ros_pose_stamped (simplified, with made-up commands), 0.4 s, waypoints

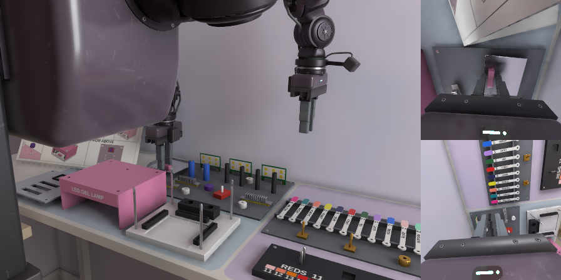R 555 -158 188, 0 0 -100, -100 0 0, 18. L 525 245 26, 0 2 -100, 100 0 0, 22. Base. Camera -236 -415 375, 81 53 -27, 55 -83 1
right_pose: {position: {x: 0.5547, y: -0.1577, z: 0.1876}, orientation: {x: 0.709, y: -0.706, z: 0.000, w: 0.001}}
right_gripper: {position: 0.0182}
left_pose: {position: {x: 0.5252, y: 0.2453, z: 0.0260}, orientation: {x: -0.709, y: -0.706, z: -0.007, w: 0.004}}
left_gripper: {position: 0.0220}
base: {forward: 0.0000, left: 0.0000, turn_left: 0.000}

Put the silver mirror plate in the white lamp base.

right_pose: {position: {x: 0.5546, y: -0.1577, z: 0.1877}, orientation: {x: 0.709, y: -0.706, z: 0.000, w: 0.001}}
left_pose: {position: {x: 0.5254, y: 0.2451, z: 0.0261}, orientation: {x: -0.708, y: -0.706, z: -0.006, w: 0.004}}
left_gripper: {position: 0.0002}
base: {forward: -0.0001, left: -0.0001, turn_left: 0.000}
